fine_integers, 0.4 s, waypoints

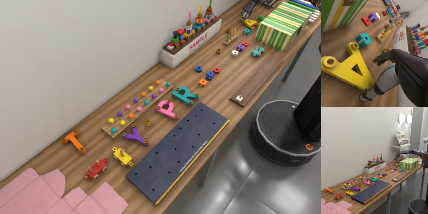R 429 -467 41, 13 -10 -99, 61 79 0, 77, tips 13 -6 104, 20 84 105, 5 85 105, -9 34 56, -18 33 50. Base. Camera 959 1068 994, 3 -61 -79, -100 -4 -1
42908,-46749,4087,9701,28227,-827,7726,1271,-555,10423,1965,8391,10531,521,8471,10528,-863,3399,5575,-1792,3293,5027,0,0,0

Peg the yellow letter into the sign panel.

42550,-46616,2342,9621,28371,-781,7772,1266,-561,10421,1970,8394,10529,525,8457,10528,-876,3392,5647,-1756,3284,5029,5,3,0
